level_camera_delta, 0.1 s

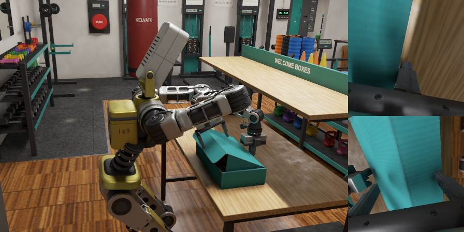R 199 590 1374, 40 91 10, -89 41 -22, 110. L 386 699 1422, 0 100 0, 98 0 22, 0. Base. Camera 750, 1 33 94, 100 -2 0

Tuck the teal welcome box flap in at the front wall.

R500510500500500500499 L500500500 B500500500
